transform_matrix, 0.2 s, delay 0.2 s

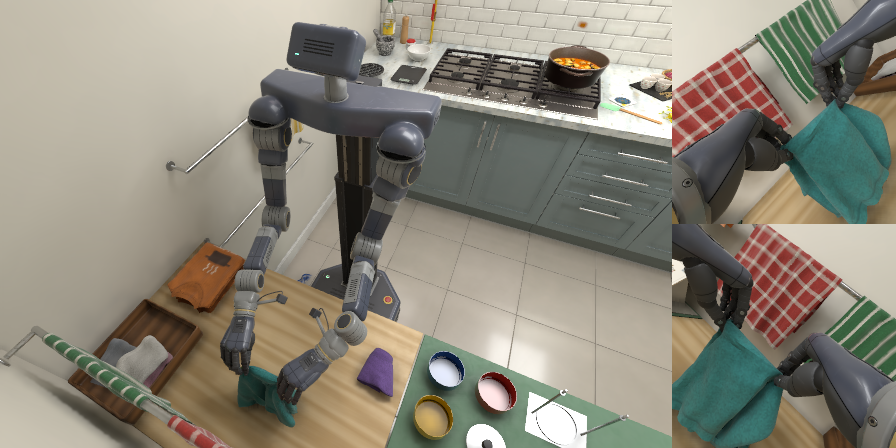R 662 1 963, 55 21 -81, 75 31 58, 0, tips 15 39 125, 20 53 126, 5 52 126, -13 47 122, -27 49 109. L 662 129 962, 52 -25 -82, -72 38 -58, 0, tips 15 -42 125, 27 -54 126, 3 -52 127, -13 -47 121, -28 -49 109. Base. Camera 813 411 1899, -58 -33 -75, -44 90 -6
right matrix: -0.369 0.753 0.545 0.662 0.929 0.306 0.206 0.001 -0.012 0.583 -0.813 0.963; gripper: 0.000; thumb: 0.015 0.039 0.125; index: 0.020 0.053 0.126; middle: 0.005 0.052 0.126; ring: -0.013 0.047 0.122; little: -0.027 0.049 0.109
left matrix: -0.454 -0.725 0.519 0.662 -0.891 0.378 -0.251 0.129 -0.014 -0.576 -0.817 0.962; gripper: 0.000; thumb: 0.015 -0.042 0.125; index: 0.027 -0.054 0.126; middle: 0.003 -0.052 0.127; ring: -0.013 -0.047 0.121; little: -0.028 -0.049 0.109
base: 0.000 0.000 0.000

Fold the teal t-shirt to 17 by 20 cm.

right matrix: -0.370 0.753 0.544 0.654 0.929 0.308 0.206 -0.018 -0.012 0.582 -0.813 0.951; thumb: 0.018 0.072 0.110; index: 0.019 0.032 0.117; middle: 0.005 0.043 0.121; little: -0.028 0.049 0.109
left matrix: -0.454 -0.724 0.519 0.655 -0.891 0.379 -0.251 0.110 -0.015 -0.576 -0.817 0.952; thumb: 0.018 -0.073 0.110; index: 0.020 -0.037 0.119; middle: 0.005 -0.041 0.121; little: -0.028 -0.050 0.109
